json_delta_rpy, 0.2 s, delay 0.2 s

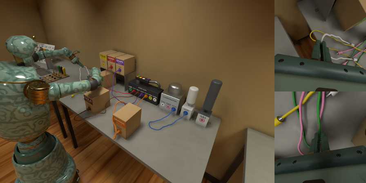R 595 -36 30, -6 11 -99, 90 43 -1, 5. L 691 284 182, 48 -40 -78, -64 -77 -1, 5. Base. Camera -89 -1039 732, 70 50 -51, 60 -80 4

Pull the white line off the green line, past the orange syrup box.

{"right": {"position": {"x": 0.7, "y": -0.1, "z": -5.5}, "rotation": {"roll": 0.3, "pitch": -0.2, "yaw": 0.0}, "grip": 0.00}, "left": {"position": {"x": -23.0, "y": -18.1, "z": 37.4}, "rotation": {"roll": -1.2, "pitch": -0.8, "yaw": -1.8}, "grip": 0.00}}
